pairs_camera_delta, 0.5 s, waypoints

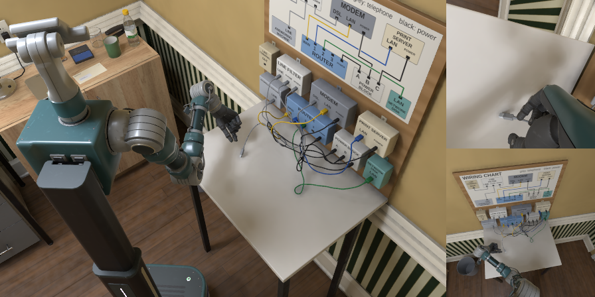R 38 -38 1572, 42 90 -13, 43 -7 90, 13, tips 16 27 124, 15 66 125, 6 44 74, -10 40 66, -21 39 60. Base. Camera 1248, -8 -64 -76

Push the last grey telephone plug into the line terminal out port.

position x=+18 y=+5 z=+28 rotation rx=+0.0 ry=-0.5 rz=+0.0 grip=-1 thumb thumb_x=+0 thumb_y=+0 thumb_z=+0 index index_x=+0 index_y=+0 index_z=+0 middle middle_x=+0 middle_y=+0 middle_z=+0 ring ring_x=+0 ring_y=+0 ring_z=+0 little little_x=+0 little_y=+0 little_z=+0 | base forward=+0 left=+0 turn_left=+0.0
